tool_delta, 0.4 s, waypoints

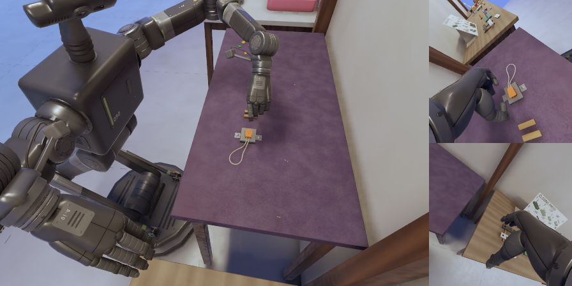R -181 424 128, 0 100 0, 97 0 -26, 96, tips 15 -12 123, 21 106 124, 4 106 125, -13 107 122, -28 104 102. L 107 584 590, 0 100 0, 15 0 99, 29, tips 16 -17 107, 16 -77 107, 7 -43 74, -10 -40 66, -22 -40 59. Base. Camera 1480, -3 78 62, 100 3 0

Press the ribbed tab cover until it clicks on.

done
